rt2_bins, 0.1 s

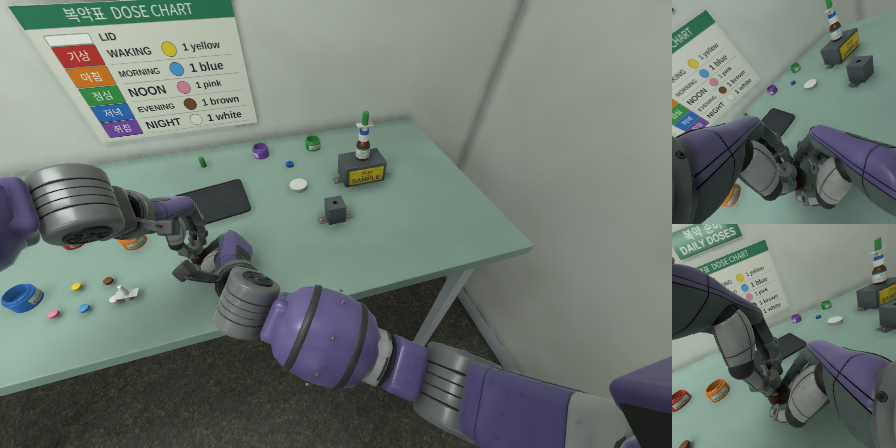R 532 135 884, 41 71 -57, 87 -50 1, 16, tips 16 25 124, 15 68 125, 7 45 63, -11 43 56. L 536 140 921, -1 1 -100, -96 29 1, 16, tips 15 -30 124, 24 -61 125, 7 -61 125, -10 -41 57. Base. Head -16 47. Camera 160 -22 1321, 65 -19 -73, -28 -96 0

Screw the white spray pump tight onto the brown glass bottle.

0 128 128 128 128 128 128 252 128 128 128 128 128 128 128 128 128 128 128 128 128 128 128 128 128 104 251 128 128 128 128 128 128 128 128 128 128 128 128 128 128 128 128 128
